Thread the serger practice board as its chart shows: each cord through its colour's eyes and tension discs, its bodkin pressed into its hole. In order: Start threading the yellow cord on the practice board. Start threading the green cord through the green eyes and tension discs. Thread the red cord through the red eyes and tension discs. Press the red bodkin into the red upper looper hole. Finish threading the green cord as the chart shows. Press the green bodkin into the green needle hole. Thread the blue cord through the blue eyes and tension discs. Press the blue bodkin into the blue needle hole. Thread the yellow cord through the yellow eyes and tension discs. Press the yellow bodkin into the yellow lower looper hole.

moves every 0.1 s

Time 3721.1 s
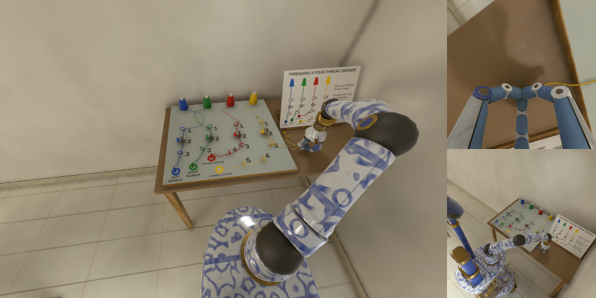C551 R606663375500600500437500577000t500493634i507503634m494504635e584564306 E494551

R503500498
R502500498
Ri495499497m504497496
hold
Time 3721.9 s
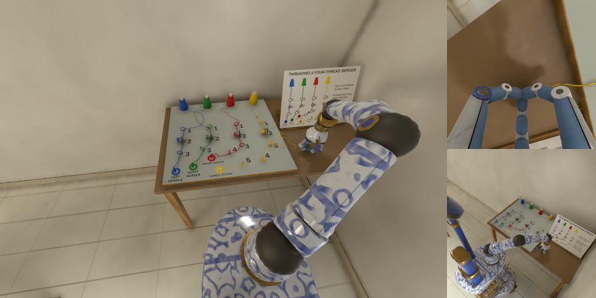C551 R607663374500600500437500577000t500493634i507504633m494504634e584564305 E494551

hold
Rt500503497i496499497
hold
hold
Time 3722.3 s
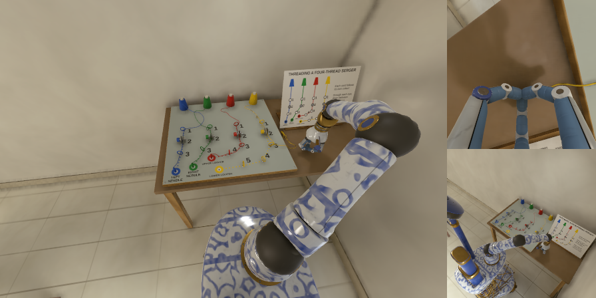C551 R607663374500600500437500577000t500493633i507504633m494504634e584564305 E494551

hold
Rm503497497
Rt500502498
hold
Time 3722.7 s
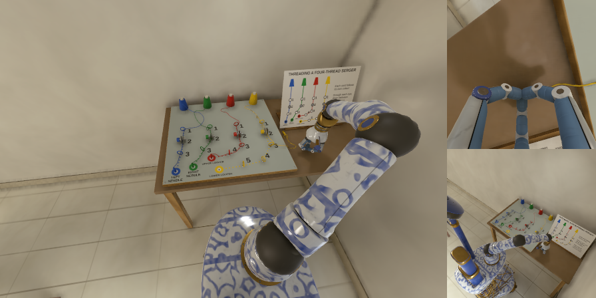C551 R607663374500600500437500577000t500493633i507504633m494504634e584564305 E494551

hold
hold
hold
hold
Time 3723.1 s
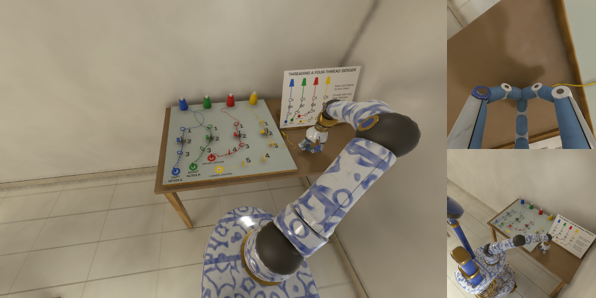C551 R607663374500600500437500577000t500493633i507504633m494504634e584564305 E494551

hold
hold
hold
hold
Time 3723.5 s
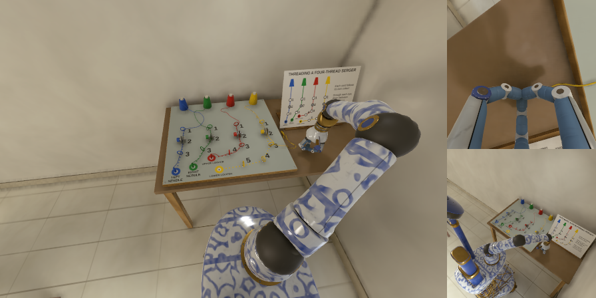C551 R607663374500600500437500577000t500493633i507504633m494504634e584564305 E494551

hold
Ri497499498
hold
Rm503498497
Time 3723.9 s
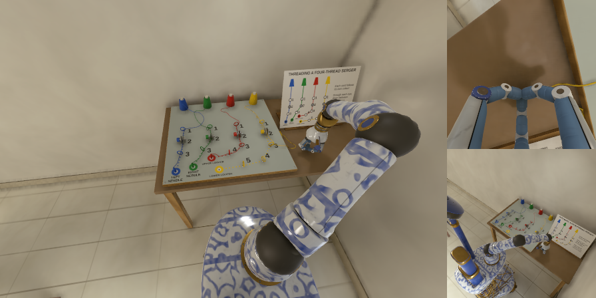C551 R607663374500600500437500577000t500493633i507504633m494504634e584564305 E494551

hold
hold
hold
hold
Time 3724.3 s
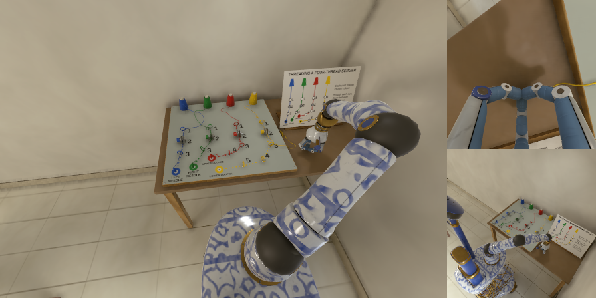C551 R607663374500600500437500577000t500493633i507504633m494504633e584564305 E494551

hold
hold
hold
hold
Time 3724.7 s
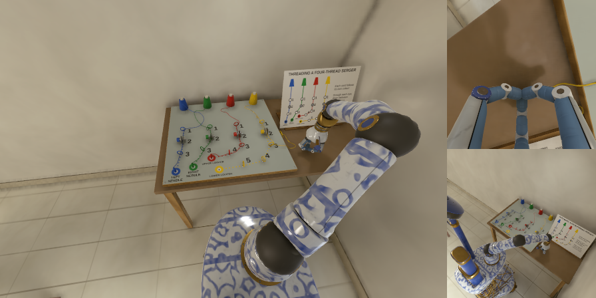C551 R607663374500600500437500577000t500493633i507504632m494504633e584564305 E494551

hold
hold
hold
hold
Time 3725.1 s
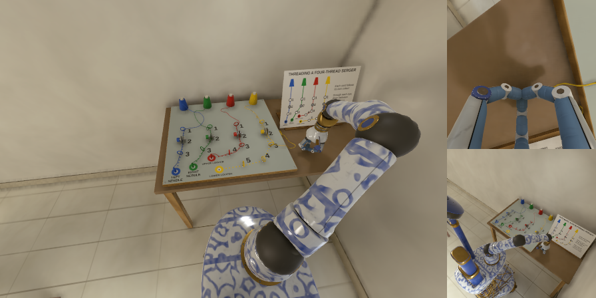C551 R607663374500600500437500577000t500493633i507504632m494504633e584564305 E494551

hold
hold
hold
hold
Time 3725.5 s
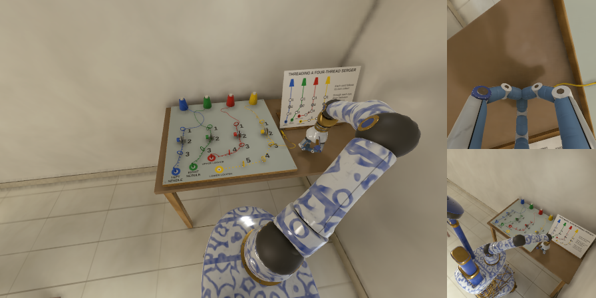C551 R607663374500600500437500577000t500493633i507504632m494504633e584564305 E494551

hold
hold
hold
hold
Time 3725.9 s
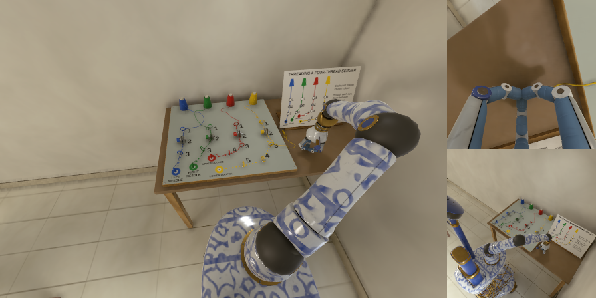C551 R607663374500600500437500577000t500493633i507504632m494504633e584564305 E494551

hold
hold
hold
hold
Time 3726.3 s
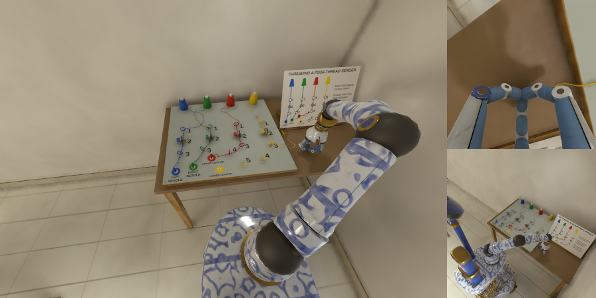C551 R607663374500600500437500577000t500493633i507504632m494504633e584564305 E494551

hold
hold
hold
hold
